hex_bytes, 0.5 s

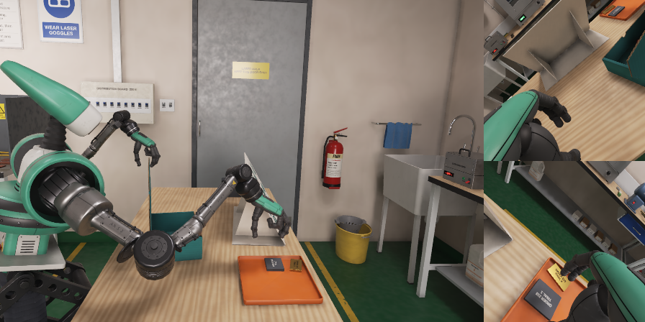R 97 436 1037, -1 100 0, 98 1 19, 69, tips 15 5 125, 24 89 125, 6 89 125, -10 40 66, -21 39 59. L -399 322 1480, 0 100 -1, -100 0 5, 40, tips 16 -19 124, 23 -74 125, 6 -74 125, -10 -41 66, -22 -39 59. Base. Camera 546, 1 20 98, 100 -3 0

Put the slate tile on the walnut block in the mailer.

7DE8C381A8037FE95D47C80080080080080080080080080080080080080080080080080080080080080094C800800800800800800800800800800800800800800800800800800
